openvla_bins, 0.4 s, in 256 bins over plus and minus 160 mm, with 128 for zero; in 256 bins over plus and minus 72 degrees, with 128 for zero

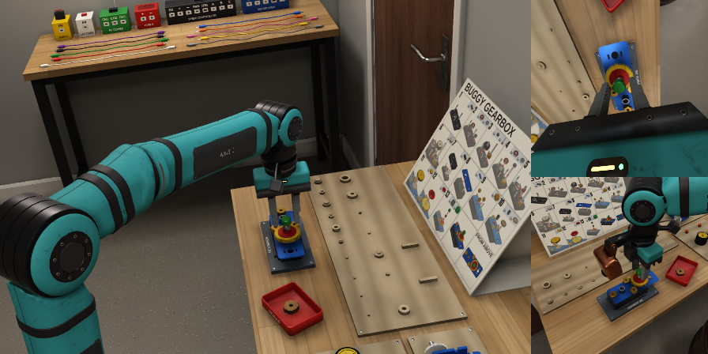R 43 87 1415, 10 85 52, -99 15 -5, 34. Camera 928, -10 -84 -53

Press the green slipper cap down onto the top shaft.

127 119 122 128 128 128 79
